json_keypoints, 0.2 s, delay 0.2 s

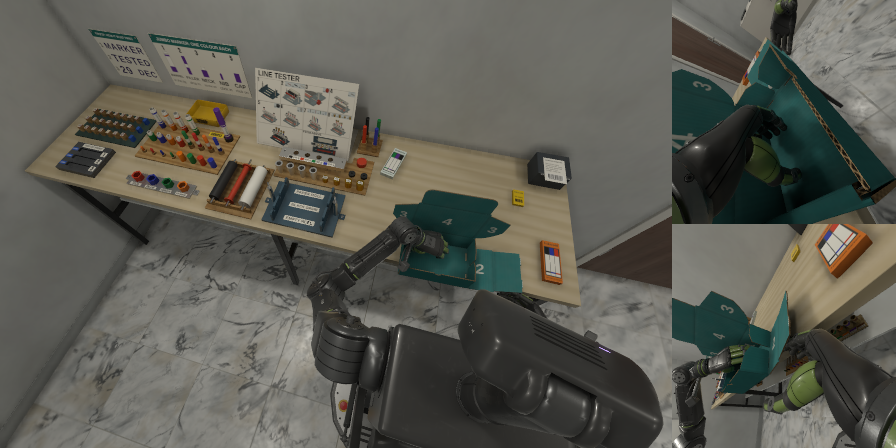R 339 -233 831, 10 99 3, 95 -8 -30, 84, tips 15 -3 124, 20 97 125, 4 97 125, -12 97 122, -28 97 106. L 458 29 818, 28 -1 -96, -4 100 -3, 65, tips 14 -7 124, 21 -87 126, 4 -86 125, -13 -87 122, -28 -89 109. Base. Camera -34 202 1783, 47 15 -87, 27 -96 -2
{"right": {"points": [327.1, -352.1, 826.7, 289.3, -228.4, 846.5, 388.5, -237.2, 814.7], "thumb": [15.3, -2.6, 124.4], "index": [20.4, 97.1, 125.2], "middle": [4.1, 96.6, 125.1], "ring": [-12.5, 96.9, 121.9], "little": [-27.6, 97.4, 105.9]}, "left": {"points": [425.0, 30.4, 933.7, 456.5, 71.0, 817.2, 459.7, -13.7, 819.4], "thumb": [14.4, -6.9, 124.5], "index": [21.3, -86.9, 125.6], "middle": [4.1, -86.4, 125.2], "ring": [-12.5, -87.1, 121.7], "little": [-27.8, -88.8, 109.0]}, "base": [0.0, 0.0, 0.000]}

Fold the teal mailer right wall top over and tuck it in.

{"right": {"points": [321.0, -344.0, 838.9, 286.7, -217.9, 840.7, 389.3, -232.6, 839.8], "thumb": [15.3, -2.6, 124.3], "index": [21.6, 95.2, 125.2], "middle": [4.1, 96.2, 124.8], "ring": [-12.5, 96.7, 121.9], "little": [-27.7, 97.4, 106.3]}, "left": {"points": [424.4, 31.5, 919.2, 454.3, 63.7, 802.2, 457.2, -6.0, 804.6], "thumb": [25.4, -14.8, 124.5], "index": [21.3, -87.1, 125.9], "middle": [4.1, -85.9, 125.2], "ring": [-12.6, -87.2, 121.7]}, "base": [0.1, 0.0, 0.000]}
